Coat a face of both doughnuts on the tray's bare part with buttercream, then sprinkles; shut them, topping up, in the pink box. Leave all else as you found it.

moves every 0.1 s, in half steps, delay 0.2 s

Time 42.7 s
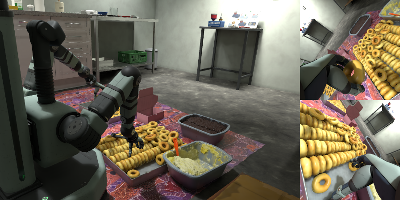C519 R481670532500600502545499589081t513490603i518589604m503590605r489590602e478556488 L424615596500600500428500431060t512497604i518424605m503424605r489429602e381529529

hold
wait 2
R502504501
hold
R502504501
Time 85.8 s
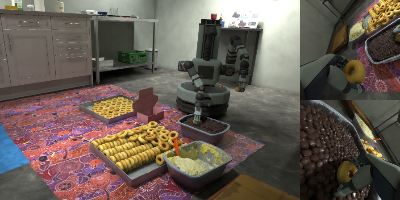C519 R602684676500600500474500404076t513495605i518584606m503584605r489584603e583584738 L676615682500600500529500596060t512497604i518424605m503424605r489430602e681528762

hold
hold
hold
hold
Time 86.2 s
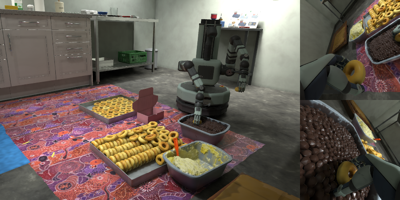C519 R602684676500600500474500404076t513495605i518584606m503584605r489584603e583584738 L676615682500600500529500596060t512497604i518424605m503424605r489430602e681528762

hold
hold
hold
hold
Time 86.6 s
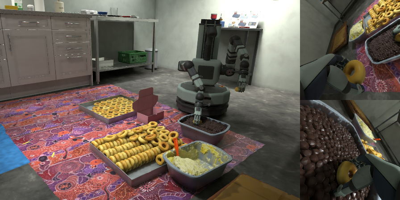C519 R602684676500600500474500404076t513495605i518584606m503584605r489584603e583584738 L676615682500600500529500596060t512497604i518424605m503424605r489430602e681528762

hold
hold
hold
hold
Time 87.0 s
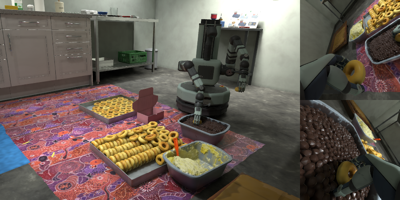C519 R602684676500600500474500404076t513495605i518584606m503584605r489584603e583584738 L676615682500600500529500596060t512497604i518424605m503424605r489430602e681528762

hold
R495482502
R490468503t500501500i500499500m500498500
R493474502t500504500i500496500m500495500r500496500
